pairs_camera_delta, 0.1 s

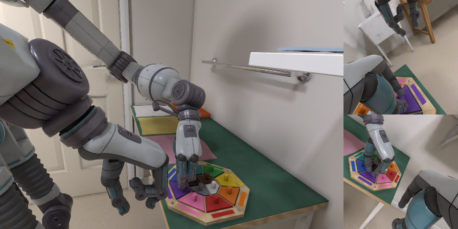R -63 162 356, -4 95 32, 96 -5 27, 14, tips 22 33 153, 23 82 155, 9 54 93. L 28 186 544, -8 96 28, -14 -29 95, 0, tips 22 -44 153, 24 -71 155, 9 -56 79. Base. Camera 1128, 3 -95 -31

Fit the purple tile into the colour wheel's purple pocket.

R: position x=+0 y=+0 z=+0 rotation rx=-0.1 ry=+0.1 rz=+0.1 grip=-1 thumb thumb_x=+0 thumb_y=+0 thumb_z=+0 index index_x=+0 index_y=+0 index_z=+0 middle middle_x=+0 middle_y=+0 middle_z=+0 | L: position x=+0 y=+2 z=+0 rotation rx=+0.3 ry=+0.3 rz=-0.8 thumb thumb_x=+3 thumb_y=-11 thumb_z=-3 index index_x=+2 index_y=+10 index_z=-4 middle middle_x=+0 middle_y=+0 middle_z=+0 | base forward=+0 left=+0 turn_left=+0.0
